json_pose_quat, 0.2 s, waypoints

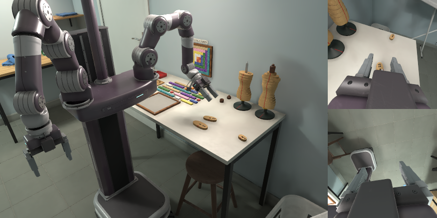R 307 -400 1006, 0 0 -100, 0 -100 0, 94. L 272 472 904, 80 3 -60, 7 -100 4, 52. Base. Camera 1003 -499 1514, -67 56 -49, 67 74 -6
{"right": {"position": [0.307, -0.400, 1.006], "rotation": [0.000, 1.000, 0.000, -0.001], "gripper": 0.094}, "left": {"position": [0.272, 0.472, 0.904], "rotation": [0.004, 0.893, 0.042, 0.448], "gripper": 0.052}, "base": [0.000, 0.000, 0.000]}

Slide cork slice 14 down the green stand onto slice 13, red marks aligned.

{"left": {"position": [0.273, 0.421, 0.864], "rotation": [0.004, 0.913, 0.030, 0.407]}}
